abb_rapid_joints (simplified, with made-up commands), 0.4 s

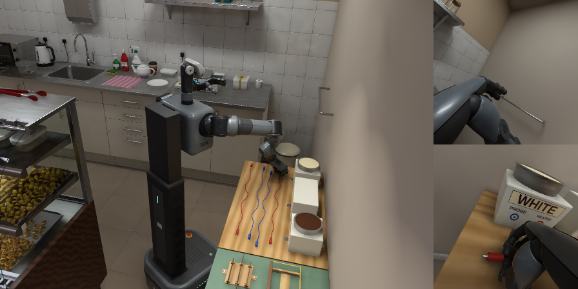R joints 73 48 -108 75 -126 61 -34, 592 -282 -3, 23 10 -97, 25 -97 -4, 0, tips 18 36 106, 25 53 108, 6 44 66, -13 41 58. L joints 7 23 28 126 84 -61 29, 548 271 443, 30 -93 -22, -89 -19 -43, 96, tips 17 13 122, 29 -106 123, 6 -107 125, -18 -107 121. Torso joints 728. Base. Camera -1001 -1312 1254, 61 62 -49, 73 -68 3
T_ROB_R: MoveAbsJ [73.1,47.8,-108.4,74.7,-126.4,61.5,-33.6], v10, fine, tool0;
T_ROB_R: g_MoveTo 0.0;
T_ROB_R: Set_thumb [17.7,35.9,106.2];
T_ROB_R: Set_index [24.5,53.2,107.9];
T_ROB_R: Set_middle [5.6,44.1,65.7];
T_ROB_R: Set_ring [-13.3,40.7,58.3];
T_ROB_L: MoveAbsJ [7.4,23.1,28.1,125.7,84.4,-60.9,28.9], v10, fine, tool0;
T_ROB_L: g_MoveTo 96.0;
T_ROB_L: Set_thumb [16.8,12.6,122.0];
T_ROB_L: Set_index [29.1,-106.0,123.5];
T_ROB_L: Set_middle [5.6,-106.9,124.6];
T_ROB_L: Set_ring [-18.0,-107.0,121.0];
Set_torso [727.6];
Set_base [0.0,0.0,0.0];

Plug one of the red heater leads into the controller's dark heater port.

T_ROB_R: MoveAbsJ [74.8,51.5,-107.6,79.4,-124.2,64.3,-30.9], v60, fine, tool0;
T_ROB_R: g_MoveTo 0.4;
T_ROB_R: Set_thumb [18.6,40.0,105.0];
T_ROB_R: Set_index [24.6,48.9,105.7];
T_ROB_R: Set_middle [5.6,45.1,63.5];
T_ROB_R: Set_ring [-13.4,42.2,56.4];
T_ROB_L: MoveAbsJ [7.3,23.1,28.1,125.9,84.4,-60.9,28.9], v10, fine, tool0;
